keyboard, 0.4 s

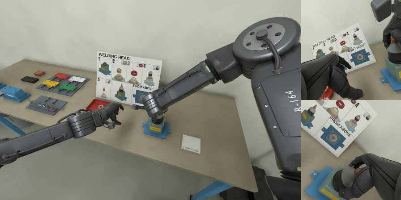R 33 480 373, 0 100 -1, 32 1 95, 58, tips 12 4 104, 20 74 105, 5 74 105, -8 34 52, -18 33 47. L -136 460 353, 34 91 24, -6 28 -96, 39, tips 13 -4 104, 13 -75 105, 6 -36 62, -8 -34 56, -18 -33 50. Base. Head -6 45. Camera 604, 0 71 70, 100 0 0

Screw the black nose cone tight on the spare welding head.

R> d1 q42 ring 0 1 1 little -1 -1 1 L> d1 x1
